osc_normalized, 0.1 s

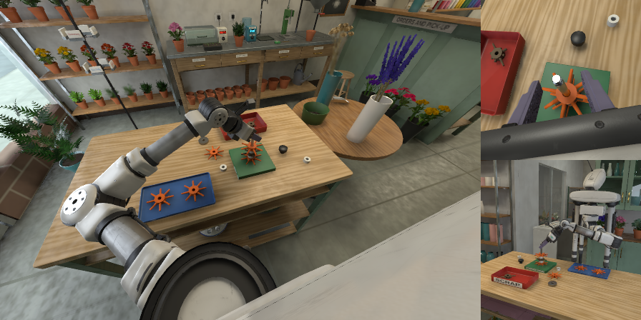R 683 -248 158, 22 -67 -71, -95 -31 0, 55. Base. Camera 243 -28 560, 62 -24 -75, -36 -93 0

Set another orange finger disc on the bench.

[0.001, -0.001, -0.079, 0.000, 0.000, 0.000, 0.00, 0.000, 0.000, 0.000]
